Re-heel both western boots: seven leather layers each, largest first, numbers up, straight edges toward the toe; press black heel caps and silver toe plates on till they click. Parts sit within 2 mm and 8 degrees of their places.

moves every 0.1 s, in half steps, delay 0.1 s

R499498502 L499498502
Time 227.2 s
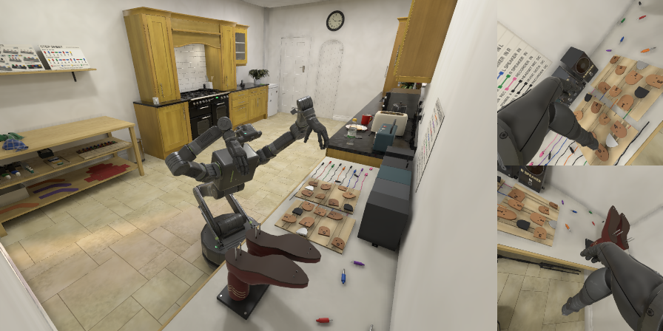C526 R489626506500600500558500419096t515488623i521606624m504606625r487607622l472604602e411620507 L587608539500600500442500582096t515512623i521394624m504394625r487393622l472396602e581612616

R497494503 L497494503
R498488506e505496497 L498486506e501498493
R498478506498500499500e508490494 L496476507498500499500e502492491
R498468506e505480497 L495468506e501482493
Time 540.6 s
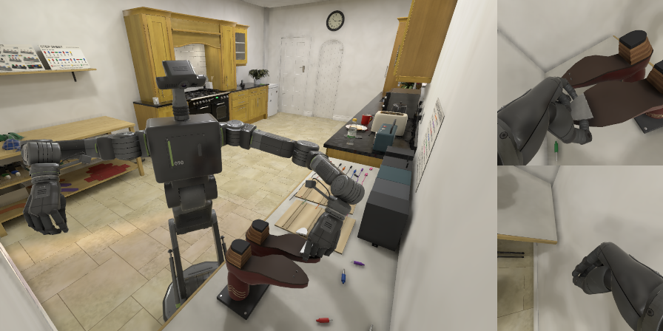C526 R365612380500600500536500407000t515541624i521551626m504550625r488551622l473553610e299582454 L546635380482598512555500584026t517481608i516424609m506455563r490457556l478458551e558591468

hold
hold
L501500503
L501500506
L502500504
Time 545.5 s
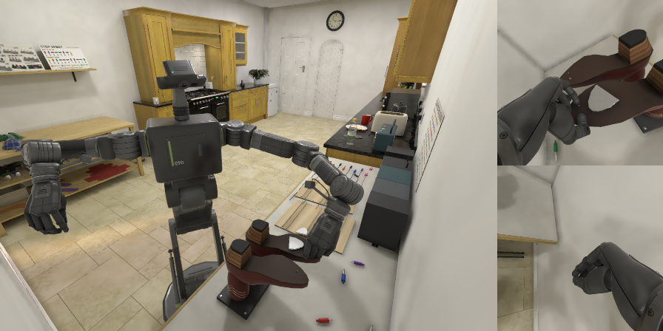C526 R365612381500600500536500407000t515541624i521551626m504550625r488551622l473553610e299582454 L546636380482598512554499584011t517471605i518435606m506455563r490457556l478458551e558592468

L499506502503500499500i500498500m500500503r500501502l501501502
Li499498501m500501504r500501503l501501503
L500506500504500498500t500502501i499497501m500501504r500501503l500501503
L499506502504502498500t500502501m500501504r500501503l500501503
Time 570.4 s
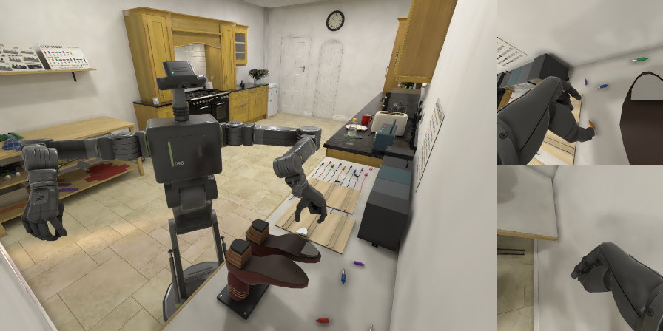C526 R363616380499600501536502407000t513553619i523547624m501553627r488551622l473553610e299582455 L554631413492600503400492497040t515492624i515418626m507456575r490460566l479461559e564579481

Ri501503501 L524586608514442504500t500497500i500502500m499500500r500501500l500501500
L524584605514442504500t500496500r500500501
Rt499490503i502503501 L524584605514442504500m500500501r500500501l500500501
Ri502503502 L524584605515442502500
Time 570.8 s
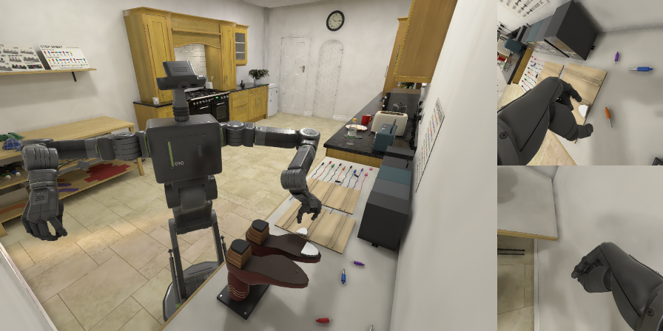C526 R363616380499600501536502407000t512552619i523546624m501553627r488551622l473553610e299582455 L558649435487599508411492456033t515487624i515421626m506456574r490460566l479461559e566586492

Rt499490503 L524584605515442502500
L522578597515448502500e500510538
Rt501501500i499498499 L519572586513454501500
Rt503513495i498492497m500497499 L513560558510468499500
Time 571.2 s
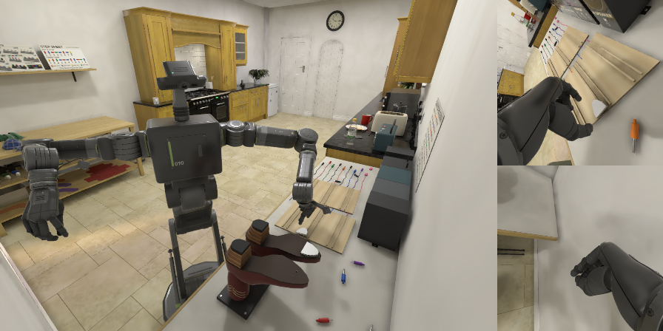C526 R363616380499600501536502407000t511543622i525550626m500554627r488551622l473553610e299582455 L563666457482598511435497424033t515486624i515421626m506456574r490460566l479461560e566590502

Rt505523490i497488494m500494497 L507550533507482500500
Rt504521490 L504528512503492499500
Rt502507497i497497498m500498498 L501510503
Rt501494503i499503501m499501501 L499500497500500500500
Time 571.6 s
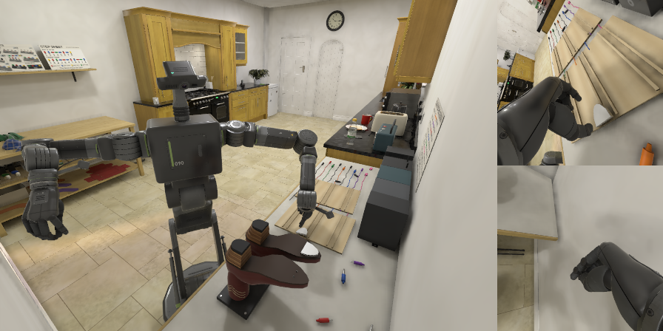C526 R363616380499600501536502407000t513558616i523542622m501551626r488551622l473553610e299582455 L564675463481597513446500416033t515486624i515421626m506456574r490460566l479461560e566592504

Rt500485507i499507503m499503502
Ri499505502m499503502
Rt500488505i500503501
hold
Rt500490503i501502501 L500498496
hold
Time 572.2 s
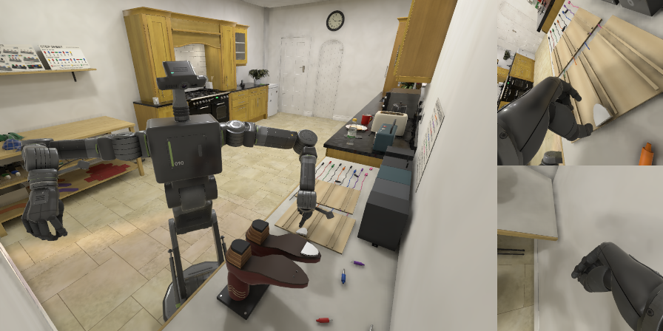C526 R363616380499600501536502407000t512553620i522547624m501553627r488551622l473553610e299582455 L564675463480597513445500416033t515486624i515421626m506456574r490460566l479461560e566592504

Ri502503502
Rt500491503
Rt500494502
Rt501501500i500499500
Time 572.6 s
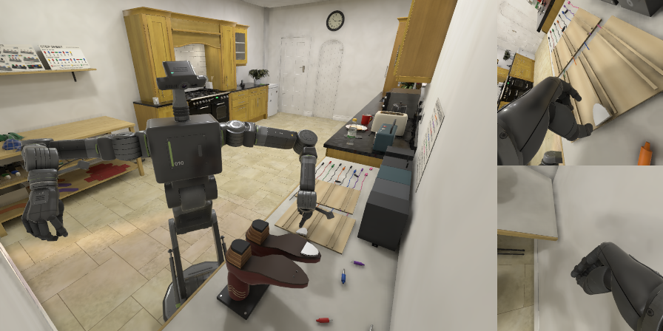C526 R363616380499600501536502407000t512545622i524549625m500554628r488551622l473553610e299582455 L564675463480597513445500416033t515486624i515421626m506456574r490460566l479461560e566592503

Rt502513495i498493497m500497498 L501510498t500501500i500498500
Rt504522490i497487494m500494497 L504530498
Rt504519491i497490495m500495497 L504544498499500502500
Rt503508497i498499499m500497499 L504548498
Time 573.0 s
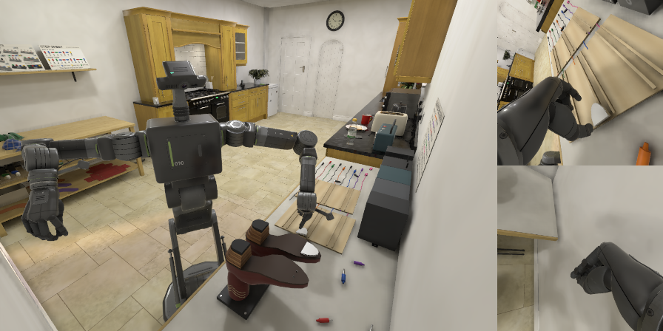C526 R363616380499600501536502407000t512550620i524543623m501553627r488551622l473553610e299582455 L564677462480597513445500416034t515487624i515419626m506456574r490460566l479461560e566593502

Rt501498501i499504501m500499500 L504542498
Rt500489505i500507502m499502501 L501532498
Rt500490504 L500520500
hold
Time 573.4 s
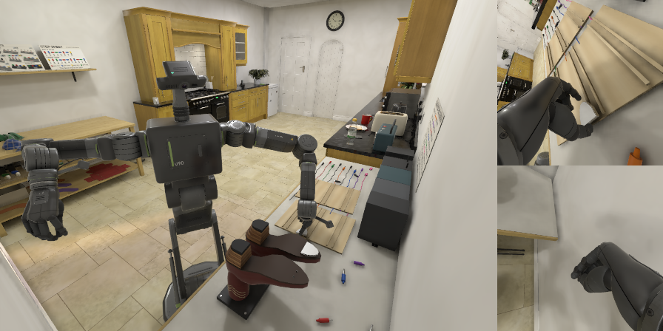C526 R363616380499600501536502407000t513552620i523546624m501553627r488551622l473553610e299582455 L565686462480597513445499416035t515487624i515419626m506456574r490460566l479461560e565597500

Rt500492502 L501500498500498500500
L501498498
hold
Lt500497500i500502500
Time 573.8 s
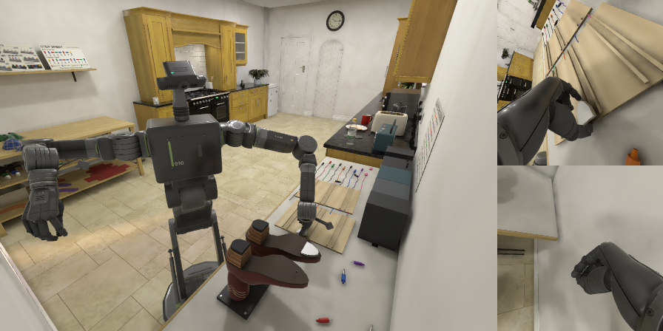C526 R363616380499600501536502407000t511546622i523548624m500554627r488551622l473553610e299582455 L565687462479597512446499416035t515487624i515419626m506456574r490460566l479461560e565598499

Rt502508498i500496499m500498499 Lt500492500i500508500
Rt503518493i499490496m500495498 Lt500488500i500512500
Rt504522490i498488495m500494497 Lt500497500i500502500
Rt503515493i498492496m500496498 L500500500t500494499i501505499m500500498r500500498l500500498
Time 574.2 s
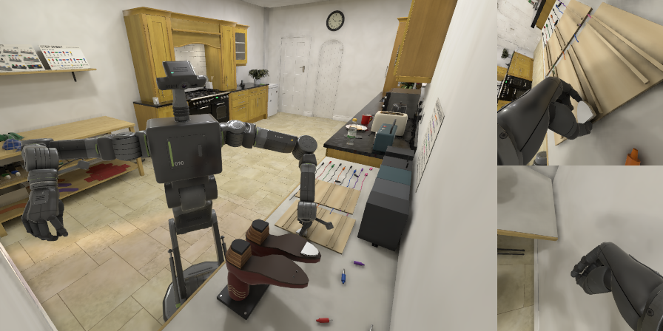C526 R363616380499600501536502407000t512549621i525547624m501553627r488551622l473553610e299582455 L565687462479597512446499416026t515481625i515424626m506456574r490460566l479461560e565598499

Rt501501500i499500500m500499499 Lt500492498i501508498m500500497r500500497l501500497
Rt500489505i500504501m499502501 L500498500m500500497
Rt499485506i500506502m499503502 L499480497500502500500t501491499i501509499m500500497r500500497l501499497
L498460492500504500500m500500497r500500497
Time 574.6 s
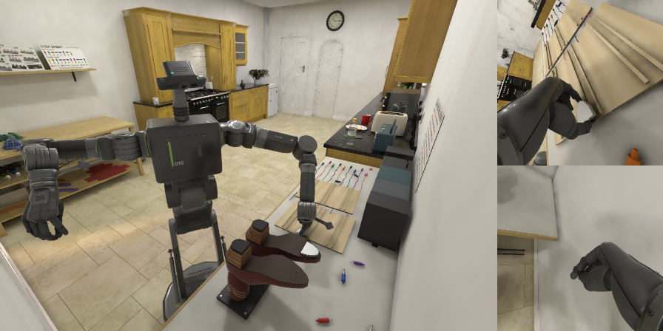C526 R363616380499600501536502407000t513556618i524545623m501552626r488551622l473553610e299582455 L565687462479597512446499416025t515481624i515425625m506456572r490460564l479461557e565598499

L492438471499512497500m500500497l500500498
L483422449500522496500m500500497r500500497l500500498e503476476
L478410427500530496500
Rt502502500i500499500m500499500 L474406417500534496500m500500497r500499497l500499498
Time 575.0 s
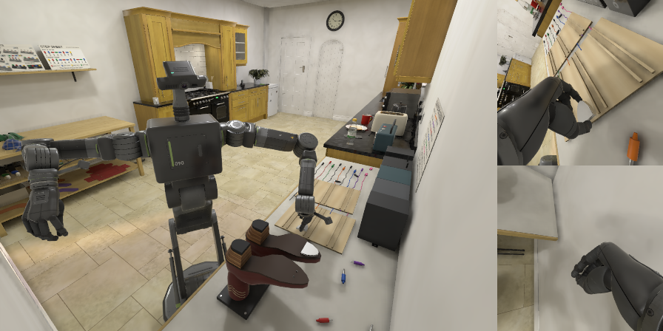C526 R363616380499600501536502407000t511545622i524548624m500554628r488551622l473553610e299582455 L563675457482598514439500421025t515480625i515425625m506456568r490460561l479460555e565594498

Rt503513495i499493497m500497498 L473404412500536496500
Rt504522490i498489495m500494497 L473404412502538497500m500500497r500499498l500499498e493458429
Rt503518491 L473404412502538497500e490428423
Rt501504499i498499500m500498499 L472404414503538495500e480408419
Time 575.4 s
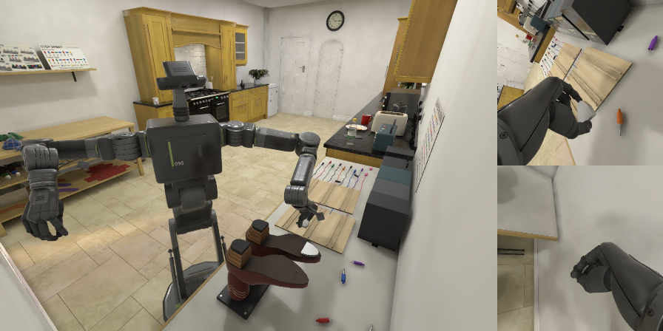C526 R363616380499600501536502407000t513553620i525544622m501553627r488551622l473553610e299582455 L558656439489598518420502440025t515480625i516425625m506456565r490459558l479459553e565588486

Rt500489505i500504502m499502501 L472404414505538496500m500499498r499499499l500499499e470400420
Rt500485507i500506502m499503501 L473406415504536498500e460394428
Rt499486506 L473408412504538498500e451402431
L472412406507540497500r500499499e443412433
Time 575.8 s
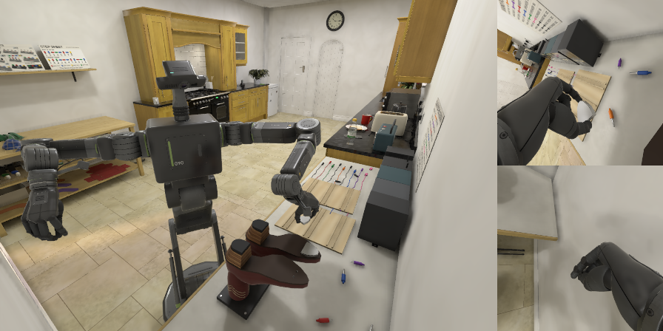C526 R363616380499600502536502407000t513554619i523546623m501553627r488551622l473553610e299582455 L552636421497597522407506463025t515480625i516425625m506455563r490458557l478458551e559568470

Rt500492503 L468440397508544498500e439444428
Rt501494502 L464472385510550499500e438476423
L462494377512554500500e435502416
Rt501496501 L462502372512554500500e431510418
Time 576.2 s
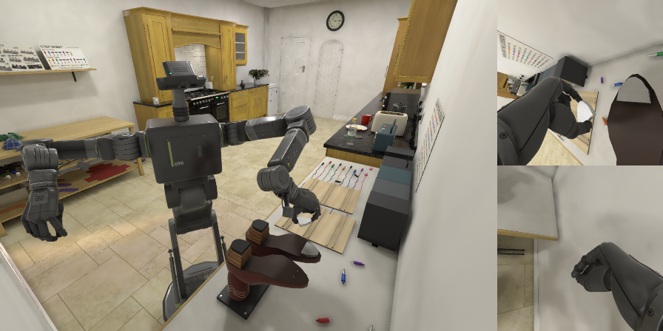C526 R362616380499600502536502407000t511548622i523547623m500554627r488551622l473553610e299582455 L545623400507596528400508495025t515480625i516425625m506455562r490458556l478458551e546555455

L461504374513554501500
L460502376514554500500
L465508388515550502500
L470512401513542501500
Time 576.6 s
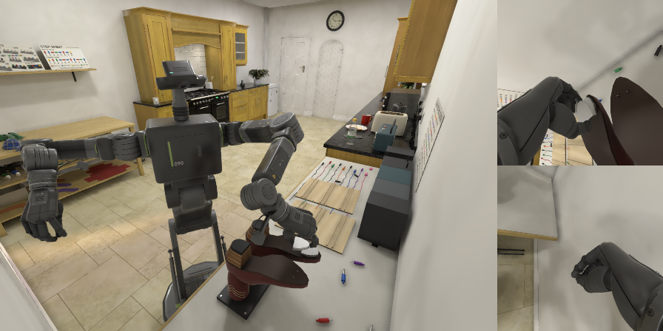C526 R362616379499600502536502407000t511547622i523547623m500554627r488551622l473553610e299582455 L537622373518592534406506534025t515480625i516425625m506455562r490458556l478458551e531558438

L481526436508528503500
L490538468503516502500
L501530491
hold
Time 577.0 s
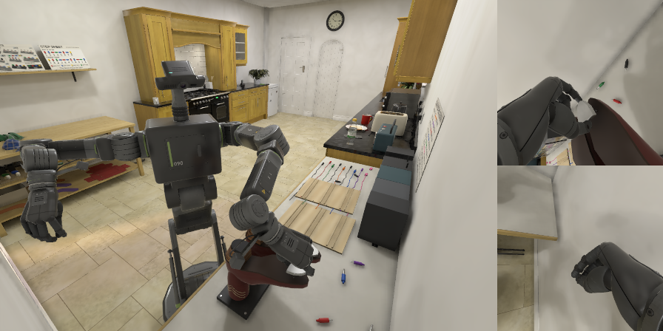C526 R362617379499600502536502407000t511547622i523548624m500554627r488551622l473553610e299582455 L532628357525590536416501555025t516480625i516425625m506455562r490458556l478458551e519567429

hold
hold
hold
hold
